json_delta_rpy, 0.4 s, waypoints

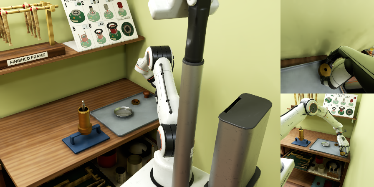R 445 -534 31, -2 0 -100, -85 -53 2, 52, tips 21 32 176, 34 105 178, 9 105 178, -14 60 79, -31 59 72. Base. Camera -371 759 923, 54 -69 -47, -78 -62 2

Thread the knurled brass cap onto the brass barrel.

{"arm": {"position": {"x": 1.7, "y": 6.8, "z": 19.4}, "rotation": {"roll": 0.1, "pitch": 0.1, "yaw": 1.5}, "grip": 0.27, "thumb": {"thumb_x": 1.1, "thumb_y": 18.3, "thumb_z": -4.0}, "index": {"index_x": -1.3, "index_y": -9.8, "index_z": -1.3}, "middle": {"middle_x": -0.1, "middle_y": -9.3, "middle_z": -2.3}, "ring": {"ring_x": -0.6, "ring_y": 0.9, "ring_z": -0.5}, "little": {"little_x": 0.9, "little_y": -0.4, "little_z": 0.7}}}
